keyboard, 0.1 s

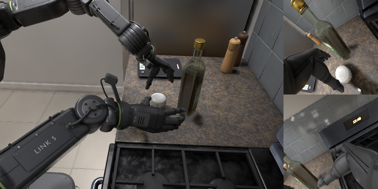R 69 372 423, 51 34 79, 84 0 -55, 81, tips 13 -10 103, 18 86 105, 4 89 105, -10 90 103, -23 88 86. L 74 443 623, 0 100 -1, -88 -1 -47, 81, tips 13 11 103, 17 -89 104, 3 -89 105, -10 -90 102, -23 -86 87. Camera 570, 1 62 78, 100 -2 0

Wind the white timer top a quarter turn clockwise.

-
